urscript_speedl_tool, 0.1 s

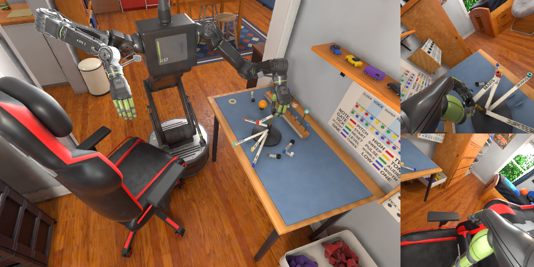R -305 616 711, 0 100 0, 39 0 -92, 96, tips 15 -12 123, 21 106 124, 4 106 125, -13 107 122, -28 104 102. L 365 725 798, -8 100 -5, -30 3 95, 16, tips 15 -32 124, 24 -63 126, 6 -63 125, -10 -43 56, -22 -41 51. Base. Camera 1604, 0 74 67, 100 1 0

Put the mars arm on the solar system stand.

speedl(in_tool([0.000, 0.000, 0.000, 0.00, 0.00, 0.00]), a=5) # right
rq_move(0) # right
set_thumb([0.000, 0.000, 0.000]) # right
set_index([0.000, 0.000, 0.000]) # right
set_middle([0.000, 0.000, 0.000]) # right
set_ring([0.000, 0.000, 0.000]) # right
set_little([0.000, 0.000, 0.000]) # right
speedl(in_tool([0.007, 0.009, 0.019, 0.04, 0.16, 0.00]), a=5) # left
rq_move(253) # left
set_thumb([0.000, 0.000, 0.000]) # left
set_index([0.000, 0.000, 0.000]) # left
set_middle([0.000, 0.000, 0.000]) # left
set_ring([0.000, 0.000, 0.000]) # left
set_little([0.000, 0.000, 0.000]) # left
set_base([0.000, 0.000, 0.00])
